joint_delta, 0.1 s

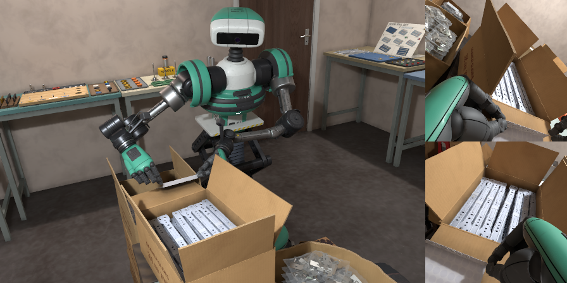R joints 1 58 38 93 87 -82 -6, 449 -502 944, 3 41 -91, 100 1 4, 0, tips 14 41 125, 17 51 125, 6 44 64, -10 42 58, -22 42 52. L joints 57 -11 -82 81 -18 -47 154, 447 -361 923, 15 -97 -21, -98 -18 11, 0, tips 17 -43 124, 18 -52 126, 7 -45 63, -10 -43 56, -22 -42 51. Torso joints 211. Base. Camera 1391 -742 1483, -83 38 -40, 44 90 -5

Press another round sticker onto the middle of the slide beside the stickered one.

R501502499498500499500500t500508498i501493497m500500500r500500500l501499501 L500500500501500500500500t504481492i501518492m500500500r500501501l501500501 B500500500
